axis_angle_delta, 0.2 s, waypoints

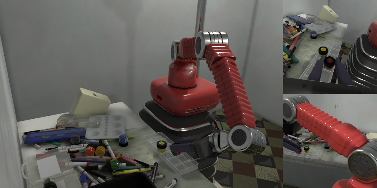R 475 -346 40, -83 -22 -51, -25 97 0, 36. Camera 1095 -832 561, -81 44 -38, 47 88 2

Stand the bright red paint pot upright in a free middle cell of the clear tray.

position: 0.0 0.0 -0.1; rotation: 0.32 -0.87 0.36 0.3; gripper: 4.6
